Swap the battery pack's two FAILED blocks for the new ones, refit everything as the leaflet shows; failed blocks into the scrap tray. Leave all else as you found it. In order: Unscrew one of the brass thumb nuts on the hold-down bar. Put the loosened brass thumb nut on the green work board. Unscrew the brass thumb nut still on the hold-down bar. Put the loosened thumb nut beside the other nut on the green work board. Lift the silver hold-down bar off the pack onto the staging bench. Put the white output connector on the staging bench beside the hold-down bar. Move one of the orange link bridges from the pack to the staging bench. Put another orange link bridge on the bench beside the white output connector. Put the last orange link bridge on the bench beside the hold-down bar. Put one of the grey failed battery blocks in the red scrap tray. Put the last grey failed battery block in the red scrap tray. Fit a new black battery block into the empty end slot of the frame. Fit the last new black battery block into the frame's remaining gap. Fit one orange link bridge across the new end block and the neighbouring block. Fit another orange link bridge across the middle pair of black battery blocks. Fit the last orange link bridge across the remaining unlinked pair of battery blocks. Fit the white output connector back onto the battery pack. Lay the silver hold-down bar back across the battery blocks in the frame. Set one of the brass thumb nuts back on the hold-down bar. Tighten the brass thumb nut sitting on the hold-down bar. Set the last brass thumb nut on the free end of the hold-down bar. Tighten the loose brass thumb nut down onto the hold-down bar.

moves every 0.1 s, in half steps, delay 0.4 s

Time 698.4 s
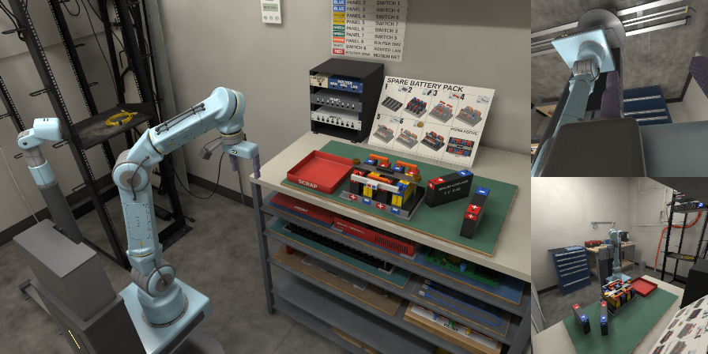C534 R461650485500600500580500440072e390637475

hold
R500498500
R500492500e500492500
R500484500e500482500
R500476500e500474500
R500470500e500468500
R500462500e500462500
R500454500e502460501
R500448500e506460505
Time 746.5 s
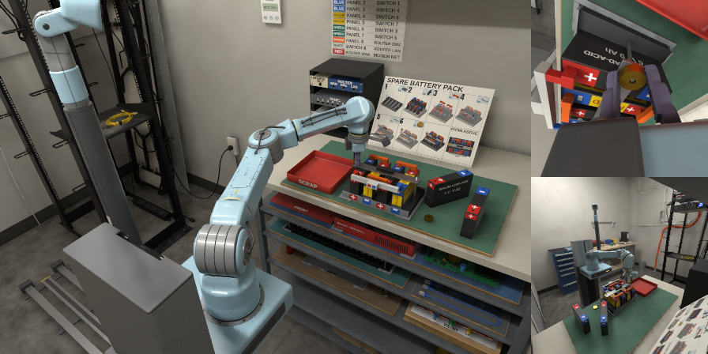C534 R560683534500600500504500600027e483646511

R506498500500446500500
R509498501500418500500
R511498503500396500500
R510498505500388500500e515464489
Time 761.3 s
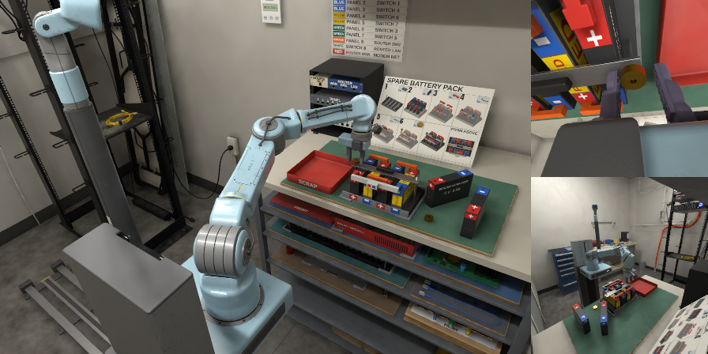C534 R563682535500600500426500568036e486637508

R497500505500506500464
hold
R501500502
hold
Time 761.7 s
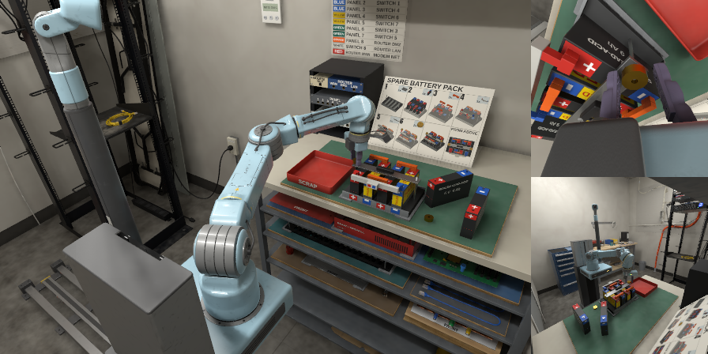C534 R561682534500600500477500597036e484642510

hold
hold
R502500501500484500500
R506500500500458500500
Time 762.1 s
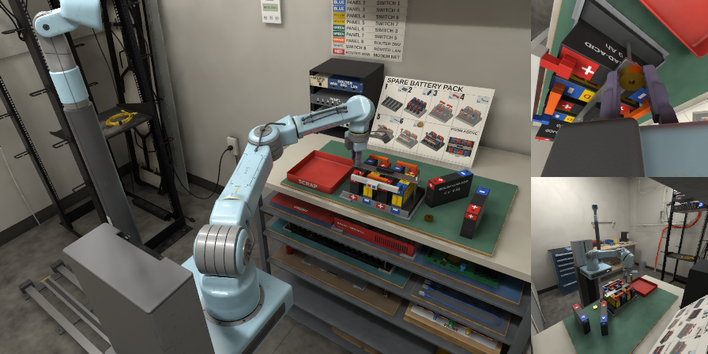C534 R561682534499600500483500599025e484643511

R509500503500428500500e508480493
R511500507500404500500e512472490
R511500509500388500500e513464488
R508500512501380502500e514462485
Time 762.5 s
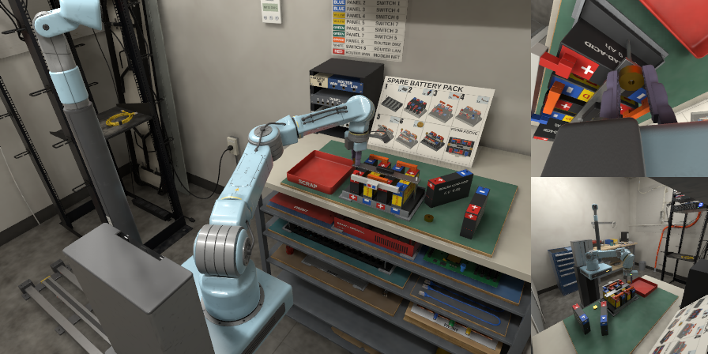C534 R561682535500600500479500598024e484642510

R507500515501380502500
R503500516501382502500
R499500517501382502500
R495500516501380502500e512470486
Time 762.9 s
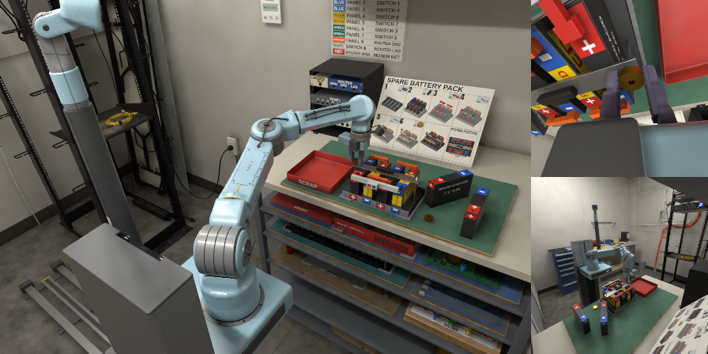C534 R563682535500600500423500564024e486636508

R492500515499382502500e509474487
R488500514499380502500e508470485
R485500511499380502500e507466483
R483500507499380502500e505468484
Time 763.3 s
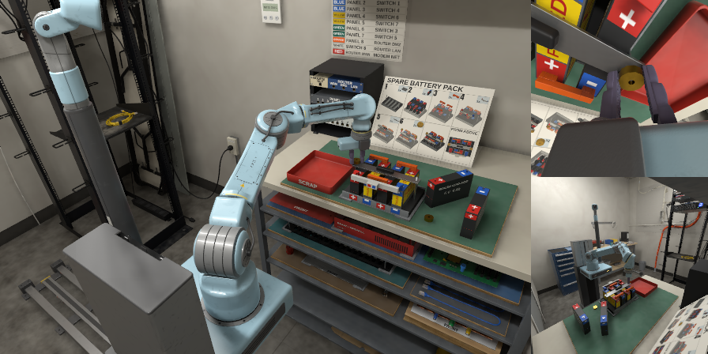C534 R564682537501600500400501491024e489628505

R482500503499380502500
R482500501499382502500
R482500497497382503500
R483500493496382501500
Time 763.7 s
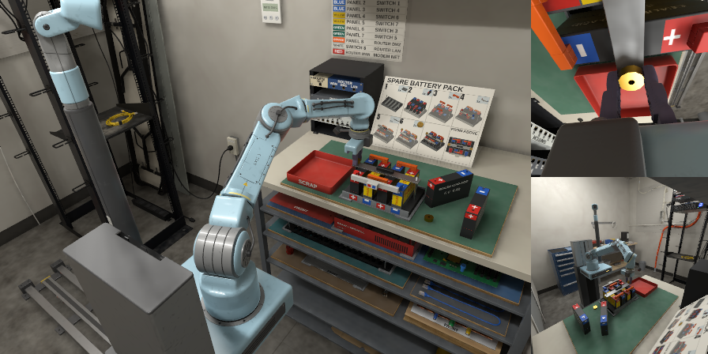C534 R563682540501600500454501411024e490622502

R484500490498382501500e506468477
R488500487498382501500e509470476
R491500484498384501500e515470474
R493500483498380501500e518470471
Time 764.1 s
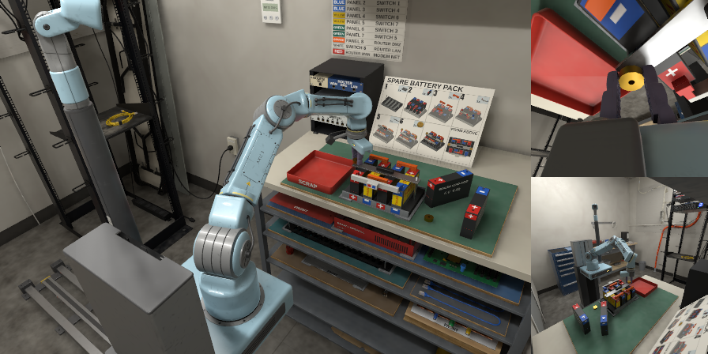C534 R560682541501600501541501409024e492614497

R497500482498382501500e522476470
R501500483498386501500
R505500484498388499500
R508500485498386501500
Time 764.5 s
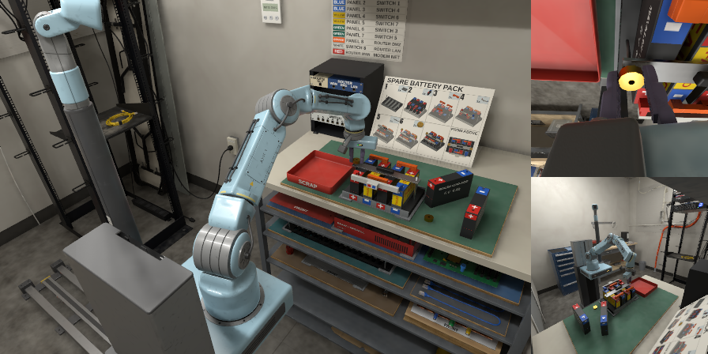C534 R558682539500600501597500474024e495607492

R510500486498386501500
R514500490500386500500
R515500493500394500500e528500481
R513500496500410500500
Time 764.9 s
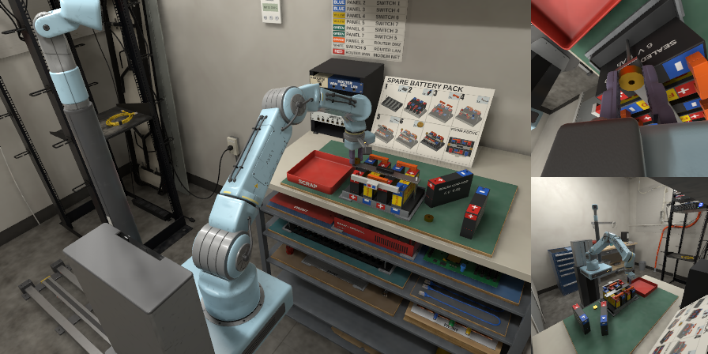C534 R557682537500600501582500557024e501603486

R512500498500434500500
R508500498500466500500
R506500498
hold
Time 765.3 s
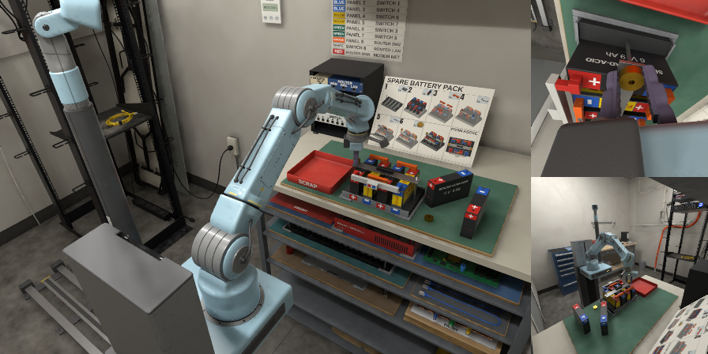C534 R559682535500600500522500597024e507602480

hold
R504500499499502498511
hold
hold
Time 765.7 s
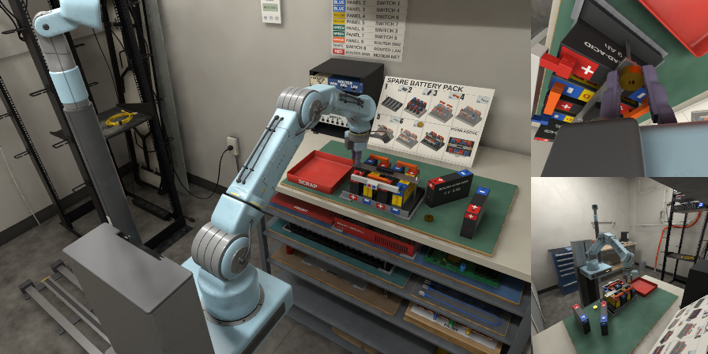C534 R560682535499600500482500598024e510602479

R502500499
R499500498500508500500
R494500495500532500500
R490500495500560500500
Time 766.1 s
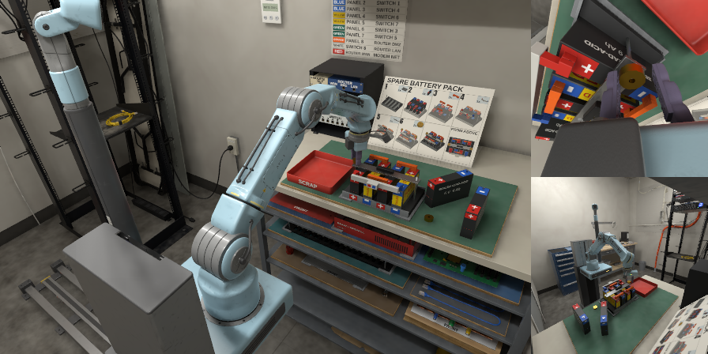C534 R561682535500600500483500599036e509602479

R485500498500586500500
R484500503500604500500
R486500509500610500500e463506530
R488500510500612500500
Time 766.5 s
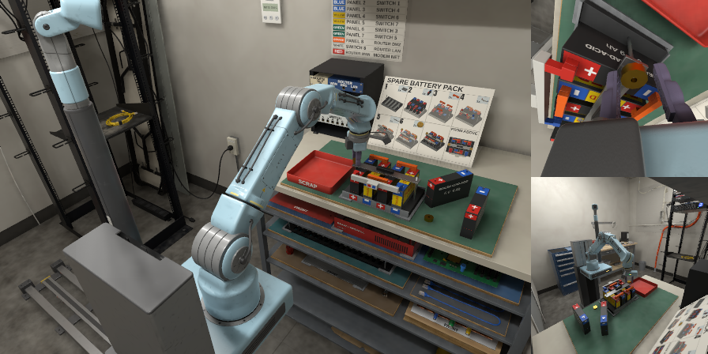C534 R560682534500600500500500600036e509601479

R490500514500614500500
R494500514500612500500
R496500516500614500500
R499502517500616500500e473528535
